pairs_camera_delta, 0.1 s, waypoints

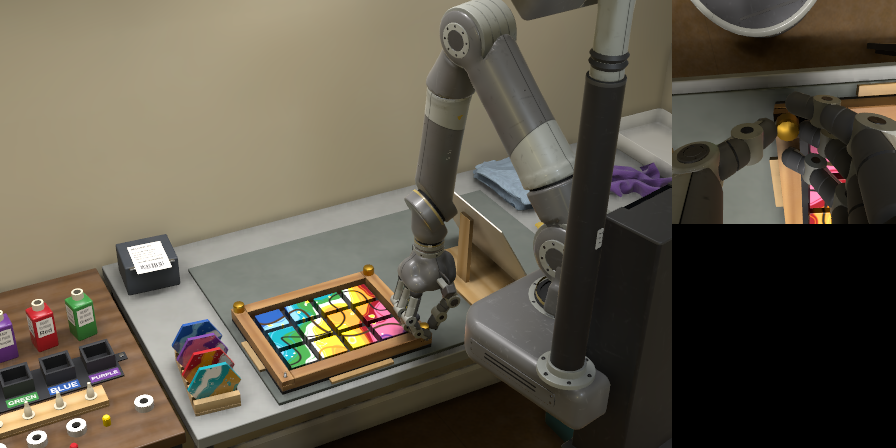R 182 200 2143, 1 85 53, -94 18 -28, 18, tips 0 -19 175, 30 10 175, 0 23 179, -30 9 174. Base. Camera 1363, -1 -85 -52

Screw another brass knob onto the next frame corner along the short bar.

position x=-1 y=+1 z=-1 rotation rx=-0.1 ry=+13.2 rz=+8.1 grip=-14 thumb thumb_x=+0 thumb_y=+13 thumb_z=-5 index index_x=+0 index_y=+0 index_z=+1 middle middle_x=+0 middle_y=-17 middle_z=-5 ring ring_x=+0 ring_y=+0 ring_z=+0 | base forward=+0 left=+0 turn_left=+0.1
